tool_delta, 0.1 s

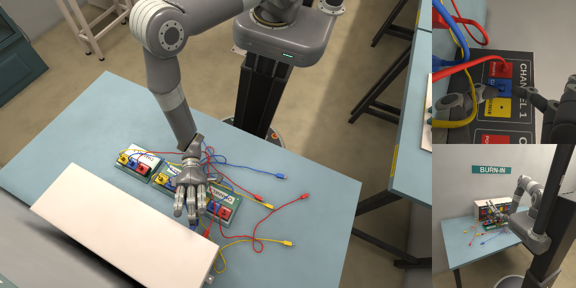R -59 712 123, 8 1 -100, 2 -100 -1, 23, tips 0 -22 155, 30 125 157, 0 24 160, -30 125 157. Base. Camera 839, 1 87 49, 100 -1 0

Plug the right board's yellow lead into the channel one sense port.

R498499507500500500507t500493503i500500500m500500501r500500500
